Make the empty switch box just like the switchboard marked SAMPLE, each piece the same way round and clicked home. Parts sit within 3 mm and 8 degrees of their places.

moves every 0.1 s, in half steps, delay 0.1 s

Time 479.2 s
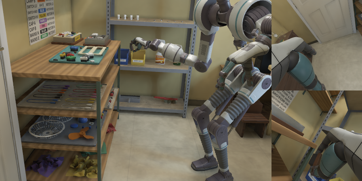C521 R504623842442567546452426546024t521526653i523584655m509556579e649632756 L603578481499600500595501532119t521514652i530370654m506370654e720587509

R500472500e495468488 L500472500e500468504
R500480500e495478490 L500480500e500476504
R502488500e496488494 L500488500e500488502
Re498496496
hold
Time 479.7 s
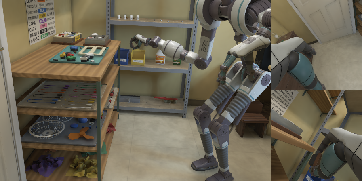C521 R504618842442567547451426546024t521526653i523584655m509556579e648627753 L603574481500600500595500532119t521514652i530370654m506370654e720582509

R500498500
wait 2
R498496500 L500496500
R498486500e490496493 L500488500e498494500
R498472500e487486487 L500472500e496482500
R498456498e485472485 L500456500500500502500e496468500
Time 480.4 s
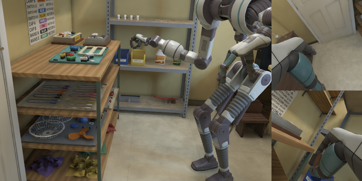C521 R504615843442567547451426546024t521526653i523584655m509556579e646626752 L603571481499600500595501532119t521514652i530370654m506370654e720580509

R496446498498500502500e487464489 L500444500e494458498
R498440500e486460491 L500440500e494454496
R498444500e488458491 L500442500498500500500e494454496
R498450500e491458489 L500448500e498456500
R500454500e493458490 L500452500500500502500e500458502
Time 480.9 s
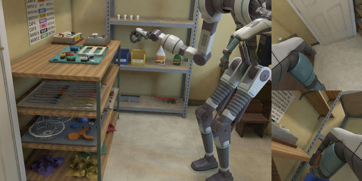C521 R503601842442567546452426546024t521526653i523584655m509556579e643616750 L603557481498600499595502532119t521514652i530370654m506370654e718569508

R500454500e493458490 L500454500e500458502
R500452500500500502500e493458490 L502454500e500458502
R500452500e493458490 L500454500e500456500
R500460500e495458490 L500458500e500458502
R502462500e495458490 L500460500e500458500
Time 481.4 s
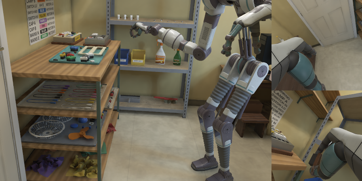C521 R503589842441566546453425546024t521526653i523584655m509556579e641606747 L603545481498600499595503532119t521514652i530370654m506370654e718558509

R502466500500500498500e495460488 L502466500500500498500e502460502
R504478500500500496500e497464488 L500482500e504464504
R506498502e501480490 L500500500500500496500e504480504
R504506502500500496500e502494496 L500508500
Re502502500
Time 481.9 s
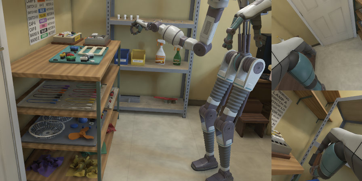C521 R504587843443568547450427546024t521526653i523584655m509556579e641599744 L603543481500600500595500532119t521514652i530370654m506370654e719551509

hold
hold
hold
R496498496
R489496489
R477494481500496500500
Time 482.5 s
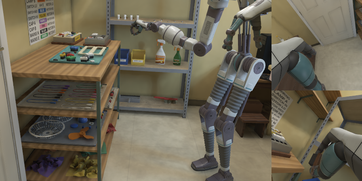C521 R503586841443568546450426546024t521526653i523584655m509556579e640599744 L603542481500600499595500532119t521514652i530370654m506370654e719552509

R466492470500494498500
R454490457500492496500
R441486444500490496500
R430482432502486494500
R422480421500484494500
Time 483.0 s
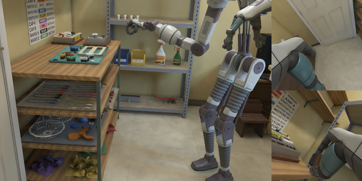C521 R491583830442569543444428541024t521526653i523584655m509556579e633598744 L603542481500600499595500532119t521514652i530370654m506370654e719551509

R415474409500482494500
R410472397500480492500
R406464386503478490500
R405462376503478490500e441480517 L500500500
R406456366503476490500
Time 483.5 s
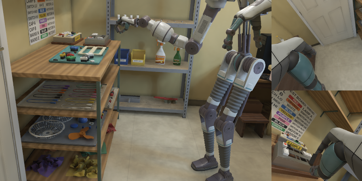C521 R467576803441573534433432530024t521526653i523584655m509556579e620595746 L603542481500600499595500532119t521514652i530370654m506370654e719551509

R408452356503474488500
R411448349505472488500
R417446343507472486500e421464517
R425444341507472486500e419458519
R435442344507472486500e417456515
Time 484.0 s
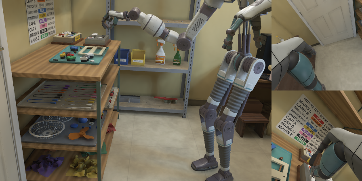C521 R445564764443578526421439510024t521526653i523584655m509556579e600587749 L603542481500600499595500532119t521514652i530370654m506370654e719551509

R443444344507472488500e417454507
R453446347507472488500e422450505
R461448349507472488500e422448501
R468448354509472488500e424446498
R476456356511472487500e426448494
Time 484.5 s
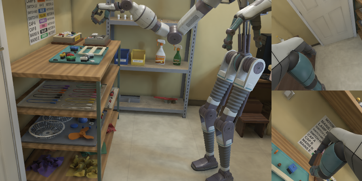C521 R433550722447583519415450484024t521526653i523584655m509556579e580575749 L603542481500600499595500532119t521514652i530370654m506370654e719551509

R482454359511474489500e426444490
R490460361511474489500e431444488
R496462364513474489500e435444484
R504466366513474489500e437444480
R510472366515474489500e439444478
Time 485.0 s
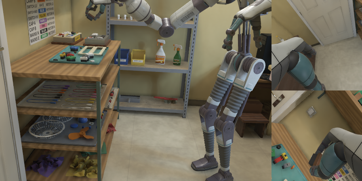C521 R431541687451585519417461461024t521526653i523584655m509556579e562561745 L603542481500600499595500532119t521514652i530370654m506370654e719551509

R516478369515474489500e443442477
R521482373517474489500e445442477
R527488377519474489500e449440477
R533502386521474489500e453442477
R536508398523476489500e459444482
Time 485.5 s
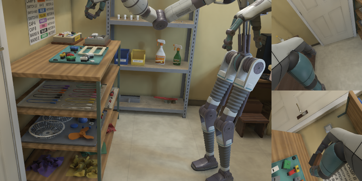C521 R437538659454586524424476440024t522526653i523584655m509556579e549547739 L603542481500600499595500532119t521514652i530370654m506370654e719551509

R539516414523480491500e465446488
R540528434521482491500e472452498
R539532454520484493500e480454507
R536536474518488493500e485456513
R531538488518490493500e489458519
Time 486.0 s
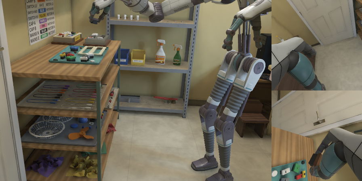C521 R446545644455582535432494427024t522526653i523584655m509556579e542535738 L603542481500600499595500532119t521514652i530370654m506370654e719552509

R526540504516492493500e491460525
R523540513514496495500e494464528
R519534523512498497500e496466530
R516528527512498497500e498466528
R514530531510500497500e500470528
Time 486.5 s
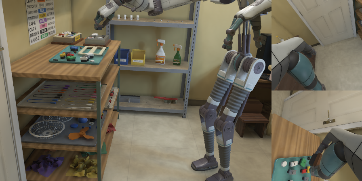C521 R453555649457578545435508424024t522526653i523584655m509556579e541525745 L603542481500600499595500532119t521514652i530370654m506370654e719552509

R510522531508502496500e500472526
R508520531508502496500e503476522
R507516524e503480518
R505510520504500498500e503482516
R505512516504502498500e501490512
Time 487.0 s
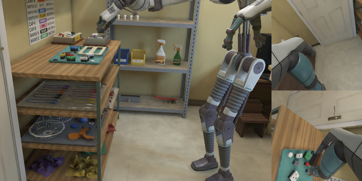C521 R454559656458576550435513425024t522526653i523584655m509556579e542520751 L603542481500600499595500532119t521514652i530370654m506370654e719551509

R503506510e500494506
hold
hold
hold
hold
hold
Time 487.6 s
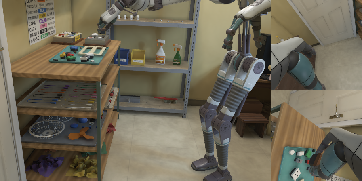C521 R455560657459576551434514426024t522526653i523584655m509556579e542519752 L603542481500600499595500532119t521514652i530370654m506370654e719552509

B503498498
B510495492
B521489484
B531484476
B541478469
B549474462
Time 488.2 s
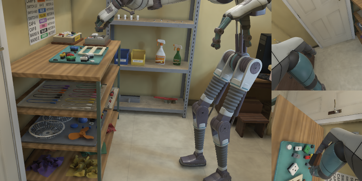C521 R446559669461575553430514429024t522526653i523584655m509556579e535519762 L585542486499600500596501527119t521514652i530370654m506370654e697552509

B555470457
B558468454
R500502502 B560467453
B561466452
B560467453
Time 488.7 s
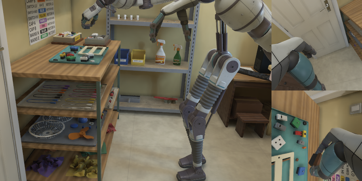C521 R418560711470576558420514441024t522526653i523584655m509556579e521519789 L527542508500600500599500511119t521514652i530370654m506370654e640551513

B557469455
B552472459
B545475465
B537480471
B527486479
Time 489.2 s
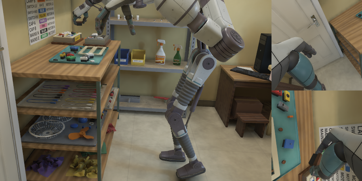C521 R398561753479576562413514453024t522526653i523584655m509556579e513519814 L477542537500600499600500497119t521514652i530370654m506370654e593551524

B517491486
hold
hold
hold
hold
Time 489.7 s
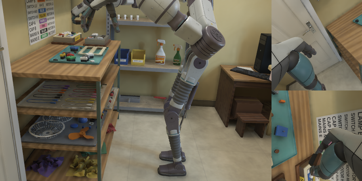C521 R396560763481576562411514456024t522526653i523584655m509556579e512519818 L468541544500600499600500494119t521514652i530370654m506370654e585551527

hold
hold
hold
hold
hold
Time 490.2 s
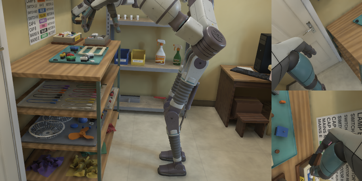C521 R396560763481576562411514456024t522526653i523584655m509556579e512519818 L467542545500600499600500493119t521514652i530370654m506370654e585552527

hold
R498504500
R494522500500504500500
R488544499500508500500
R482570497500512498500
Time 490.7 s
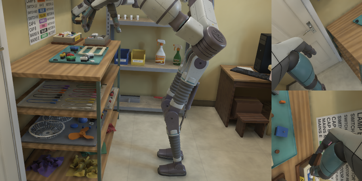C521 R396563763482576563410514458024t522526653i523584655m509556579e511521816 L467542544499600499600500493119t521514652i530370654m506370654e585552527

R476586495500514498500
R472606494500516500500e478544457
R470614494500518500500e477546451
R474608494502518500500e479544449
R478594495502514500500e483540453
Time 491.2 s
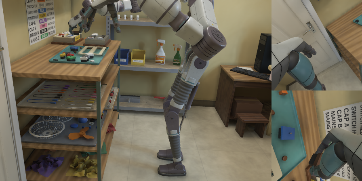C521 R389590762494576565405516473024t522526653i523584655m509556579e506532805 L467542544500600499600500494119t521514652i530370654m506370654e585552527

R484576495502510502500e490532463
R490562497
R496542500500502502500
R500532500t500514497
R500516500500500500500
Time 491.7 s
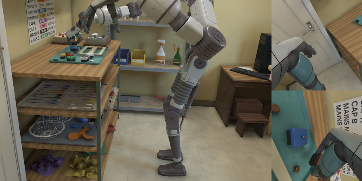C521 R387604762497576565404516478024t521526653i523584655m509556579e504538799 L467542544500600499600500494119t521514652i530370654m506370654e585552527

hold
hold
hold
hold
R500502500
R500502500500500502500
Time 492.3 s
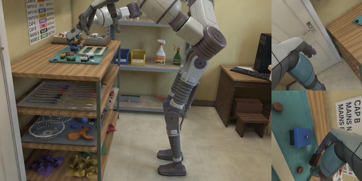C521 R387605761497576565404516478024t521526653i523584655m509556579e504538798 L467542544500600500600500493119t521514652i530370654m506370654e585552527

hold
R500502500500500502500
R500506500
R500510500
R500510500
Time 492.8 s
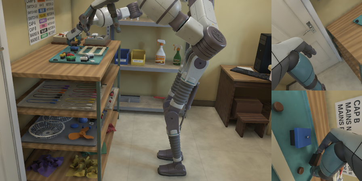C521 R387606761496576565404514478024t521526653i523584655m509556579e505539798 L467542544500600500600500494119t521514652i530370654m506370654e585552527

R500508500
R500508500
R500510500
R500510500
R502508500t502514497
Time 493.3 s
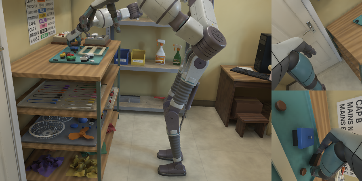C521 R387608761496576565404514478024t521526653i523584655m509556579e505540797 L467542544500600500600500494119t521514652i530370654m506370654e585552527

R500500500
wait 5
Rt502513498i502487497
Rt501506499i501494499
Rt500499500i500501500
hold
hold
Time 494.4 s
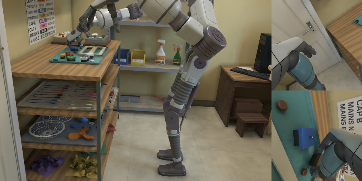C521 R387608761496576565404514478027t521524653i523586655m509556579e505540797 L467542544500600500600500494119t521514652i530370654m506370654e585552527

Rt500499500i500501500
Rt500498500i500502500
Rt500494500i499507500m500499502
Rt501493500i499510499m500499507
Rt501496500m500500507
Rt501499500i500504500m500500507
Rt500502500m499500507
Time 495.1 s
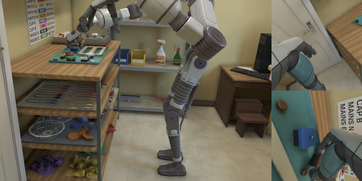C521 R387608761496576565404514478038t521518653i522596654m509555586e505540797 L467542544499600500600500493119t521514652i530370654m506370654e585552527

Rm499499506
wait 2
Rm500500501
R500498500
R500492498
R500484496
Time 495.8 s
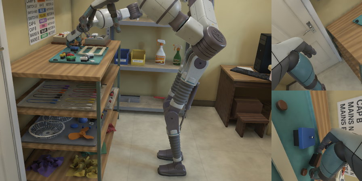C521 R387608761496576565404514478035t521520653i522597655m508554593e505540798 L467542544500600500600500494119t521514652i530370654m506370654e585552527

R501474490
R503464486
R501456482
R501454482
R501466486
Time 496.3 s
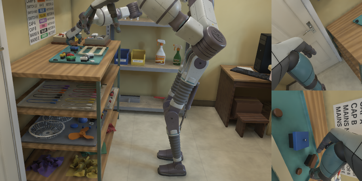C521 R387599758496576565404514478035t521520653i522597655m508554593e504537798 L467542544499600500600500493119t521514652i530370654m506370654e585552527

R500484494
hold
hold
R498492504492500500500t500499500
R500486508482500499500
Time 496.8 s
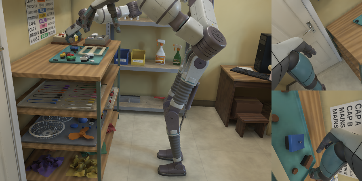C521 R387597757496577564404514477035t521520653i522597655m508554593e503537798 L467542544500600500600500494119t521514652i530370654m506370654e585552527

R499484516468502498500
R499490520458502498500e528492540
R496494526450502497500
R496496528446502497500
R496500528446502497500
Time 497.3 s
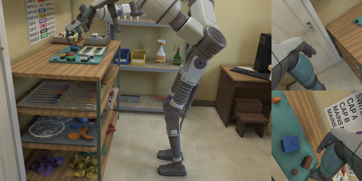C521 R387594760498593538404508475036t521519653i522597655m508554593e511536808 L467541544499600500600501493119t521514652i530370654m506370654e585552527

R497500524452502497500
R497502518462500500500
R499506516470500500500
R499510510480500501500
R500514506488500499500
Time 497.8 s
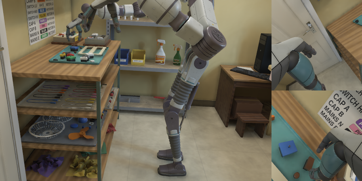C521 R386596764500600503403500474036t521519653i522597655m508554593e517538812 L467542544499600500600501493119t521514652i530370654m506370654e585552527

R500510502494500500500
R498504500
hold
hold
R502514498
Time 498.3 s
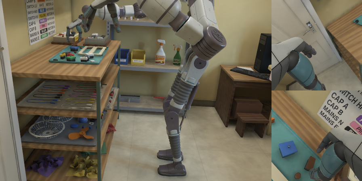C521 R386597764500600500403500474036t521519653i522597655m508554593e517539812 L467542544500600500600500493119t521514652i530370654m506370654e585552527

R502526498
R502538498500500498500
R502538500
R500530498
R500518500
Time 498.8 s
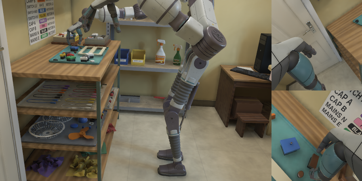C521 R386605764501600500403501474036t521519653i522597655m508554593e517542810 L467542544500600500600500494119t521514652i530370654m506370654e585552527

R500506500
hold
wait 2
Rt500502500i499499500
Rt500505500i500495500
Rt500508500i500492500
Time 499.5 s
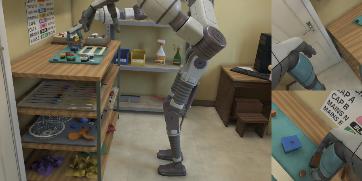C521 R386606764501600500403501474035t521520653i521596655m508554593e517542810 L467542544500600500600500494119t521514652i530370654m506370654e585552527

Rt500509500i500495500
Rt500503500i500495500
Rt500498500i500499500
Rt501503500i501493499m500500499
Rt501511498i502487497m500499496
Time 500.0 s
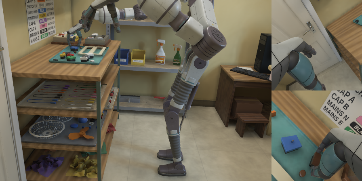C521 R386606764501600500403501474027t521525653i522590655m508554593e517542810 L467542544500600500600500493119t521514652i530370654m506370654e585552527

Rt501516497i502484497
Rm500500496
Rt501516497i502484497m500500496
Rm501500496
Rm501500496
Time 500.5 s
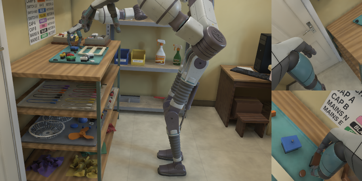C521 R386606764501600500403501474023t521527653i522588654m509554586e517542810 L467542544500600500600500494119t521514652i530370654m506370654e585552527

R500496500m500500496
R500476500e497484510
R502452504m500500496
R507424514
R516414529498502500500
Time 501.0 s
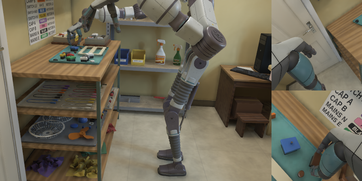C521 R387600764500600501403500474023t521527653i522588654m509554581e518538813 L467542544499600500600500493119t521514652i530370654m506370654e585552527

R532418562500508500500i502485497m500502499
R551436589500510498500
R562458608500512498500
R565472614500512498500e578462569
R565484618500512498500e580462565
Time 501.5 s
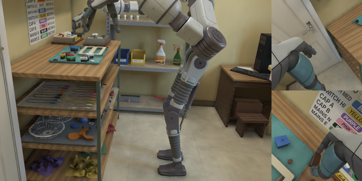C521 R398583783500600501402500482024t521527653i522588654m509556579e532530829 L467542544499600500600501493119t521514652i530370654m506370654e585552527

R565488618500514500500e581462559
R565494616500514498500e581466553
R565494616500512498500e579462549
R565498618502512498500e578460545
R565500616502514500500
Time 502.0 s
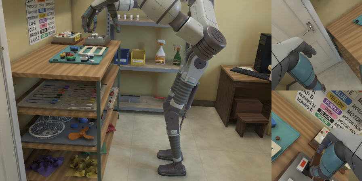C521 R415581813501600501400501493024t521527653i522588654m509556579e553520842 L467542544499600500600501493119t521514652i530370654m506370654e585552527

R565502616500514500500
R565504614500512500500
R560510606500512498500
R551512591500510498500
R538518570502508498500
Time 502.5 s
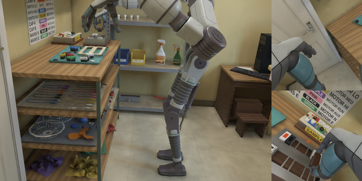C521 R431582841501600502400501504024t521527653i522588654m509556579e570510849 L467541544499600500600501493119t521514652i530370654m506370654e585552527

R529524552502506500500
R516528527
R507524512
R500516502
hold
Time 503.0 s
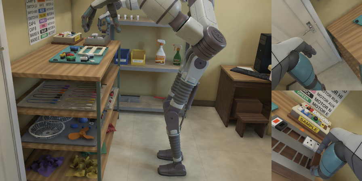C521 R436588850501600502400501507024t521527653i522588654m509556579e573509850 L467542544499600500600500494119t521514652i530370654m506370654e585552527

hold
hold
R502502498
R502506498
R502510498
R500510498
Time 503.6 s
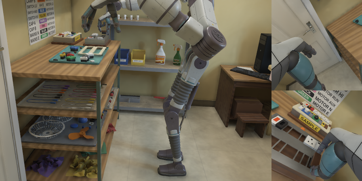C521 R437589850501600503400501507024t521527653i522588654m509556579e573509850 L467542544500600500600500493119t521514652i530370654m506370654e585552527

R500510500
R500510500
R500512500
R500510500
R500510500
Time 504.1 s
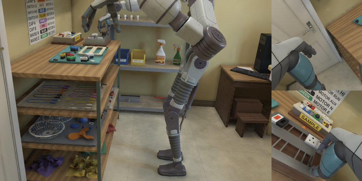C521 R437592850501600503400501507024t521527653i522588654m509556579e573511849 L467542544500600500600500494119t521514652i530370654m506370654e585552527

R500510500
R500512500
R500512500
R500512500
R502514500
